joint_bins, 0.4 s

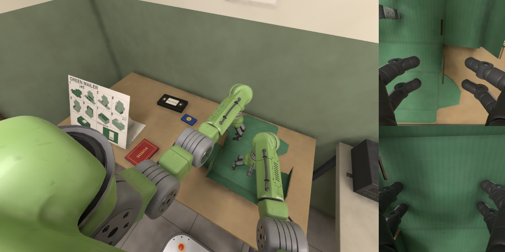R joints -20 13 33 49 39 -117 -30, 544 -29 16, 0 0 -100, 1 100 0, 111, tips 19 -63 147, 18 63 147, -18 63 147, -18 -63 146. L joints -7 34 33 30 42 -121 -41, 643 130 106, -1 0 -100, 0 100 0, 61, tips 18 39 140, 18 -38 139, -18 -39 139, -18 38 140. Torso joints 721. Base. Camera 97 39 783, 55 33 -77, 51 -86 0

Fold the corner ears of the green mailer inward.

128 128 128 128 128 128 128 216 128 128 128 128 127 128 128 128 128 128 129 128 128 130 125 127 126 132 126 124 128 128 128 128 128 128 128 128 128 128 128 128 128 128 128 128
